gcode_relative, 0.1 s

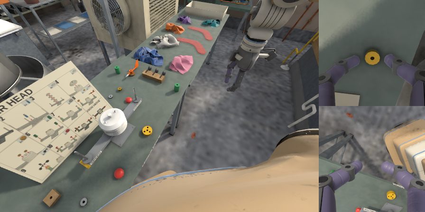R 322 -410 251, -1 0 -100, -88 48 1, 28, tips 0 -23 146, 0 22 146. L 401 596 28, 0 0 -100, 64 77 0, 38, tips 0 28 146, 0 -27 147. Base. Camera 85 -27 600, 55 -22 -81, -37 -93 0

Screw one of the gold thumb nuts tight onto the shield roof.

T2 G91 G1 X0.4 Y0.0 Z-3.1 A0.0 B0.0 C0.0 S38.1
